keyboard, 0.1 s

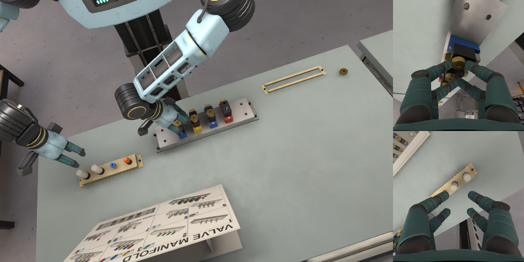R -455 592 228, 0 100 0, -94 0 35, 33, tips 18 -24 131, 19 25 131, -19 25 131, -19 -24 131. L -141 644 359, 35 90 25, -59 0 81, 19, tips 19 17 130, 19 -18 131, -19 -5 126, -19 5 125. Base. Camera 763, -12 89 43, 99 14 0

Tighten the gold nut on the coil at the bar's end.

L> d1 s2 e8 x14
